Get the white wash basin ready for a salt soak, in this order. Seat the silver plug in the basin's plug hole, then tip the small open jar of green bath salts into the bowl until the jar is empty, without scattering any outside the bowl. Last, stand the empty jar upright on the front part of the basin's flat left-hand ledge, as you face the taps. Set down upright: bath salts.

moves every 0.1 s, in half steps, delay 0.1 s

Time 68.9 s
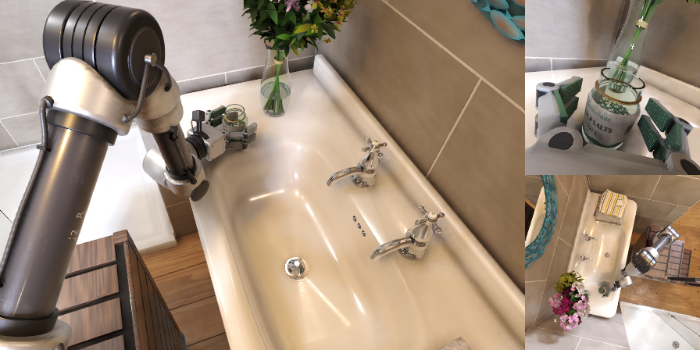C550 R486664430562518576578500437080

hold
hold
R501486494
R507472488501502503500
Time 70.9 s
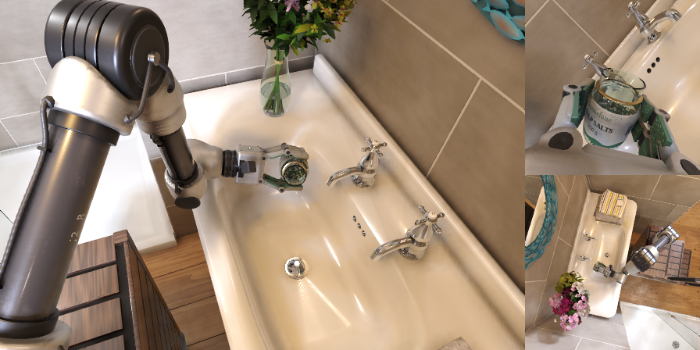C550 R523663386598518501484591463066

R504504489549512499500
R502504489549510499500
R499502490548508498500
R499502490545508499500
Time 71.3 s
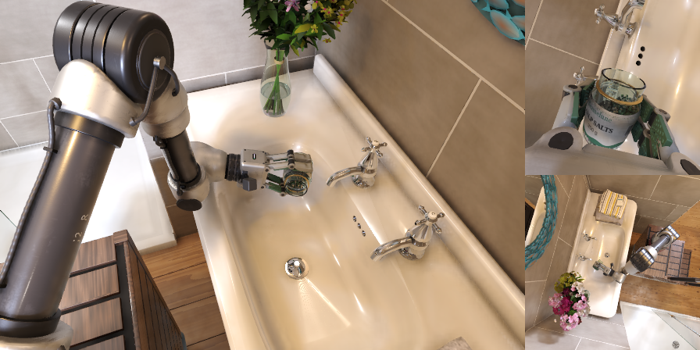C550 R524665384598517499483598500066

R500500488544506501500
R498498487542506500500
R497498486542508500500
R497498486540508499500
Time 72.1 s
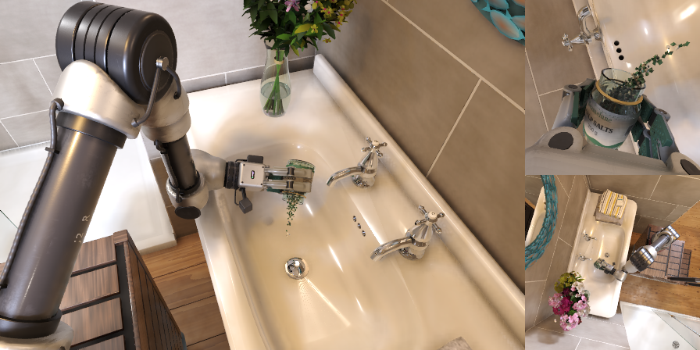C550 R524666379599517499486580558066

R496492488539506498500
R495490490537506497500
R492490490537506497500
R492490490538506495500
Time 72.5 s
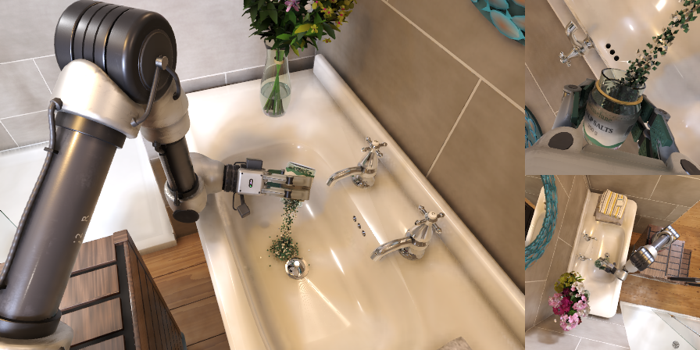C550 R523665377599515499491561579066

R491488492538506495500
R492486493538506495500
R491486495536504494500
R489486496535504493500
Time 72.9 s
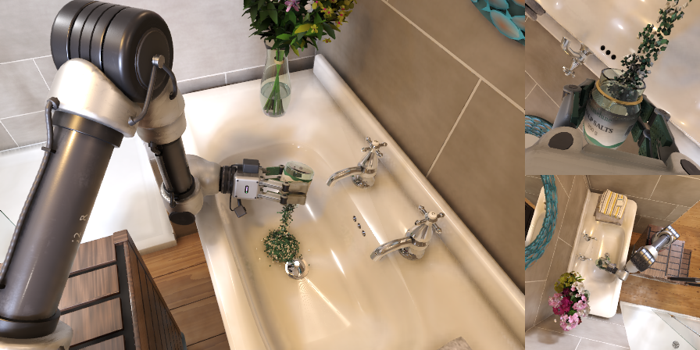C550 R521664376599513499496540592066

R490488497529502494500
R493490496521502496500
hold
R498496499503500499500
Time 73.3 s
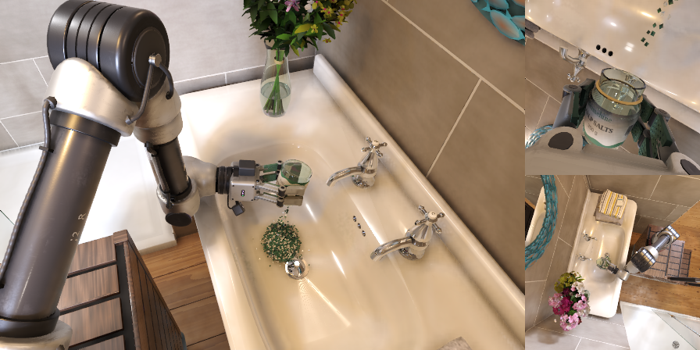C550 R520662375600509499499519598066

hold
R499496497
hold
hold
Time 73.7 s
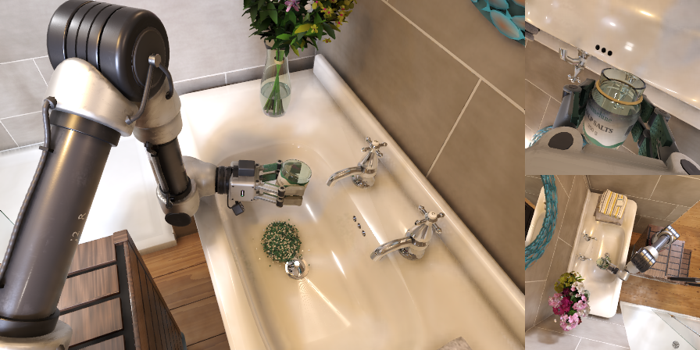C550 R520662375600509499499518598066

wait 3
R498496499
hold
R497496498
hold
hold
R495494504495498501500
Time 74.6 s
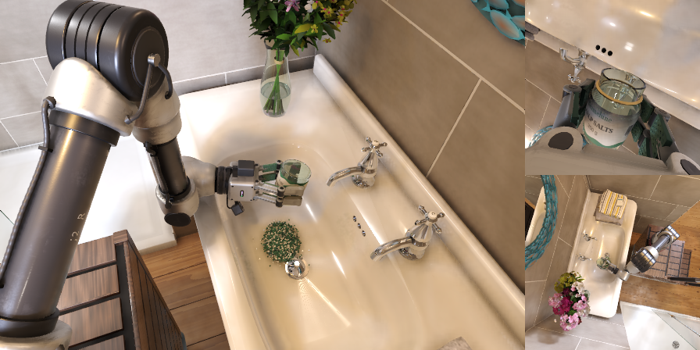C550 R520662375600509499499518598066

R489492510486496501500
R480486521471490501500
R474480531456486499500
R464476544440480499500
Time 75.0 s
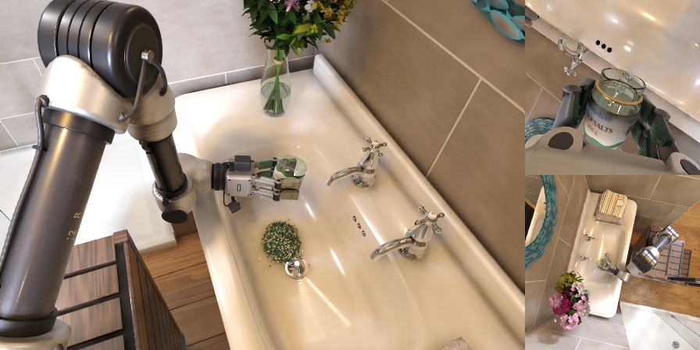C550 R517660379599510503494534594066

R456474553429476497500
R452470557424474494500
R451470559422472490500
R451472559421472488500
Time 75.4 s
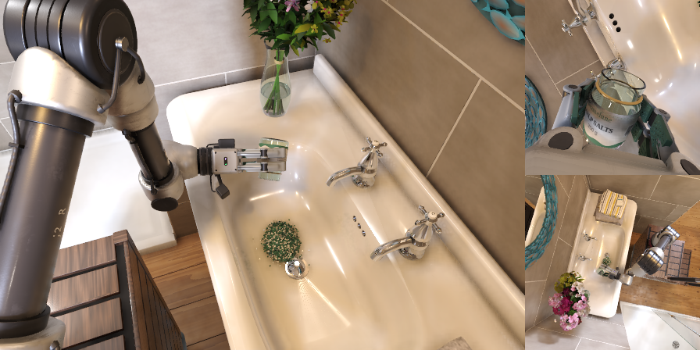C550 R506655392598512517481581555066

R451474559422472486500
R450478561421472483500
R451482559424472480500
R451488559423472477500
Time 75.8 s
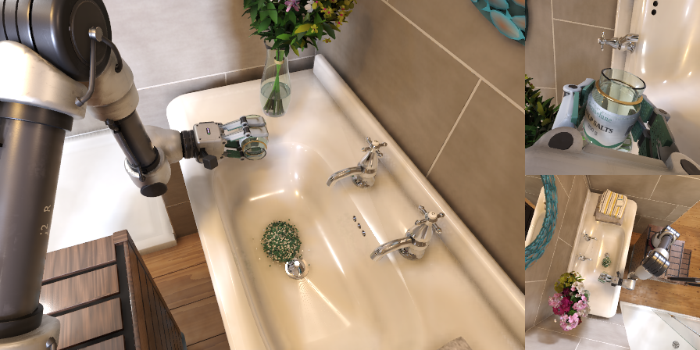C550 R496651406595514529486599497066

R451492559424472475500
R452498557426472472500
R452500557427470470500
R451506559425472469500
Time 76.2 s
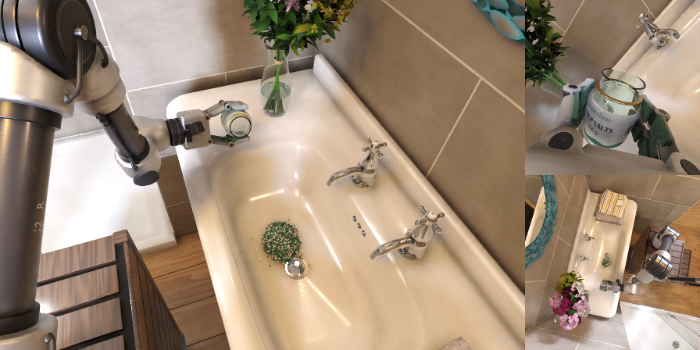C550 R485651419590515541512582444066

R451510559426472467500
R451512559428470464500
R452512557432470462500
R454512554437474462500
